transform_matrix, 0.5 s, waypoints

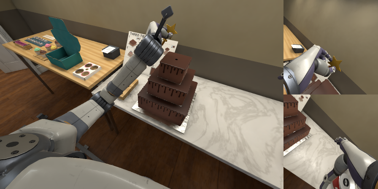R 468 -302 348, 0 0 -100, 100 0 0, 96, tips 15 -37 106, 21 130 106, 4 130 108, -12 131 105, -31 125 83. L 654 114 417, 84 -47 -27, -54 -81 -26, 10, tips 14 -28 124, 16 -63 125, 7 -45 64, -10 -42 57, -21 -41 52. Base. Camera 123 29 591, 62 24 -74, 36 -93 0
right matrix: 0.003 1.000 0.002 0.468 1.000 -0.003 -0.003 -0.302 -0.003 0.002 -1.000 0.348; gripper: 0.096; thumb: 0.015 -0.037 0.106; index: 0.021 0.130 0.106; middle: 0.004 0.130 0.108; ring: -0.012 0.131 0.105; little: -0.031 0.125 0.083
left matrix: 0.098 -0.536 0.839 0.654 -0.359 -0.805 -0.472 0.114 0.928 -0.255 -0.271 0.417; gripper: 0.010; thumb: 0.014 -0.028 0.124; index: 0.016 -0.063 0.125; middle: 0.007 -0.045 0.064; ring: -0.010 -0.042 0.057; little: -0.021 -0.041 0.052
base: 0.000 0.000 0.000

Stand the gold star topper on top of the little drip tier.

right matrix: 0.003 1.000 0.002 0.468 1.000 -0.003 -0.002 -0.302 -0.002 0.002 -1.000 0.348; thumb: 0.015 -0.036 0.106; index: 0.021 0.131 0.107; middle: 0.004 0.130 0.109; ring: -0.012 0.131 0.104
left matrix: 0.032 -0.309 0.951 0.623 -0.073 -0.949 -0.306 0.065 0.997 -0.060 -0.052 0.413; gripper: 0.000; thumb: 0.016 -0.034 0.123; index: 0.015 -0.059 0.124; little: -0.022 -0.041 0.052
